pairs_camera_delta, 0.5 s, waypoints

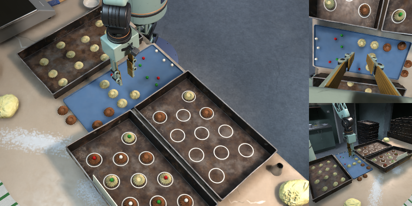R -124 -114 1441, 1 54 84, -74 56 -36, 53. Base. Camera 2111, 1 -54 -84

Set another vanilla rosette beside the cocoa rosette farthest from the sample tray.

position x=-86 y=+1 z=+24 rotation rx=+0.1 ry=-0.9 rz=+0.6 | base forward=+0 left=+0 turn_left=+0.0
